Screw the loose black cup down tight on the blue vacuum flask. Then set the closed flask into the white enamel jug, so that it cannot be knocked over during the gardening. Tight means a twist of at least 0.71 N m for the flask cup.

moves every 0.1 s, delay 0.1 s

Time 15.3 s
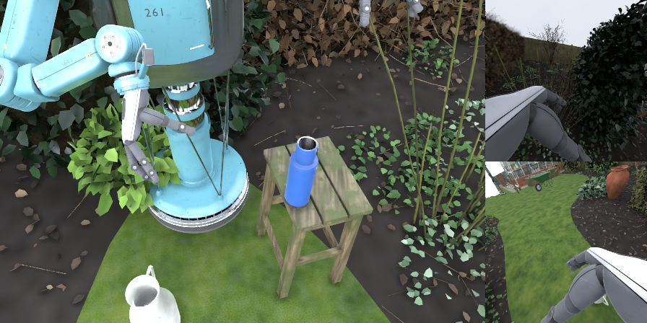C549 R465632371572565477441542432096t515488623i521606624m504606625e379618408 L571585417529564428407502464096t515512623i521394624m504394625e575534495

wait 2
L500503500501501501500
L500506500502502502500
L501510499503503503500e507511503
L501514499504504504500e511517505
L500519499505506506500e511521506
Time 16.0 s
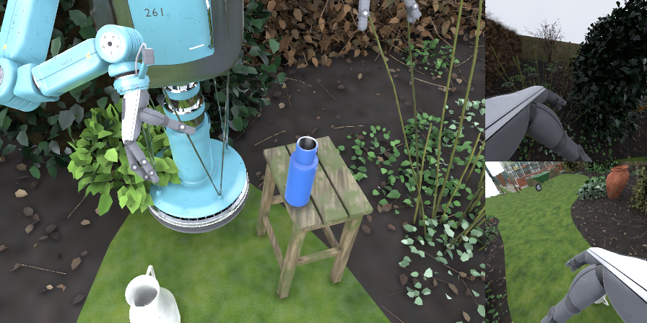C549 R465631371572565477441542432096t515488623i521606624m504606625e379618408 L571588417524567430405500468096t515512623i521394624m504394625e576536496

L500522500505508507500e511524510
L499525500506509507500e513529511
L498528500506510508500e513534512
L497531501506511508500e513539515
L496532502505513508500e510542518
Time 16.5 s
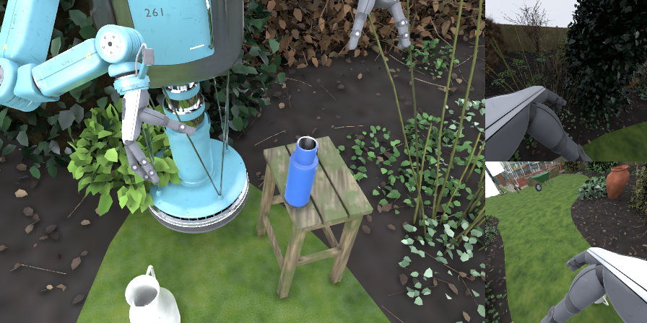C549 R465632371572565477441542432096t515488623i521606624m504606625e379618408 L569602417504576435402490482096t515512623i521394624m504394625e583550501

L495533503505514509500e507544520
L494534504504514509500e505548522
L493535505502514508500
L492535507501515507500
L491534508500515506500
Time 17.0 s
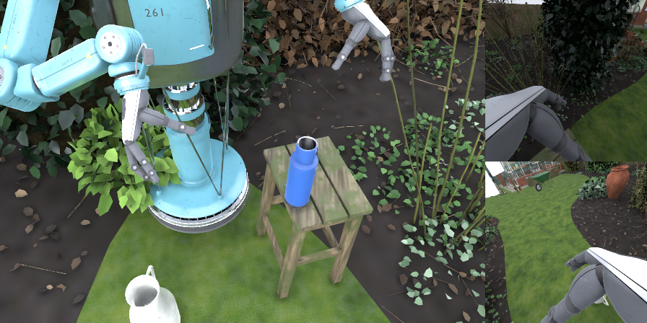C549 R465632371572565477441542432096t515488623i521606624m504606625e379618407 L565620419477579443403476506096t515512623i521394624m504394625e586574511

L490535510499514505500
L490534511498514504500
L490533512497513503500e473546531
L491531514496511501500e465548531
L491530515495510499500e460545530
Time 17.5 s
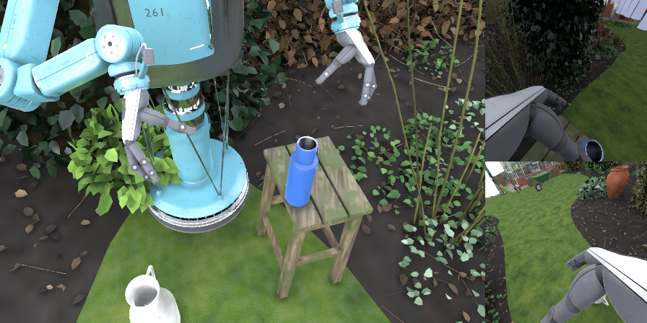C549 R465632371572565477441542432096t515488623i521606624m504606625e379618407 L560637425457575449410469531096t515512623i521394624m504394625e576601527

L490530516495509498500e457539528
L490529516495507497500e454534526
L490527517496506495500e451529524
L491525518496505494500e450524521
L491524518497504494500e450519519
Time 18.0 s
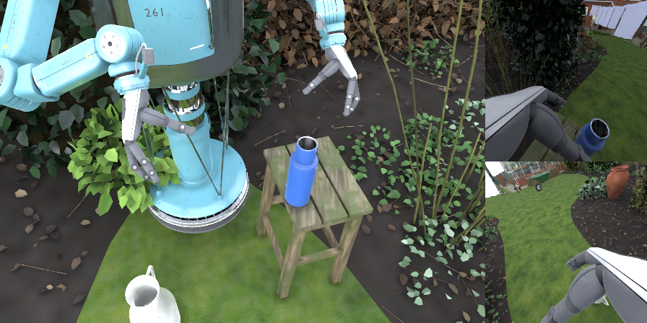C549 R465631371572565477441542432096t515488623i521606624m504606625e379618407 L554652434454573449414478546096t515512623i521394624m504394625e553621542

L492522518498503493500e451515515
L491520518499502493500e452511513
L492518517499501493500e454508510
L493517515500501493500e458505507
L493515515501500493500e462503505
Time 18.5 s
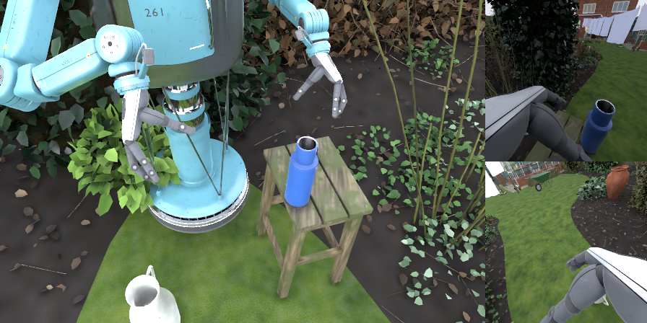C549 R465632371572565477441542432096t515488623i521606624m504606625e379618408 L550664444462577449414491550096t515512623i521394624m504394625e523629551

L494513514501500494500e466501504
L494510512501500495500e471500502
L495509510501500495500e476499501
L496507507501500496500e481499500
L498505505501500497500e486499500
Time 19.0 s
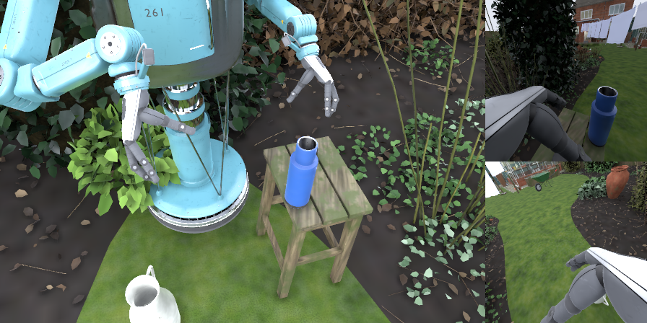C549 R465632371572565477441542432096t515488623i521606624m504606625e379618407 L548670450470581450413499550096t515512623i521394624m504394625e510629552

L499503504e492499500
Le496500500
hold
hold
L502509501499500501500t500497501i500503501m500504500
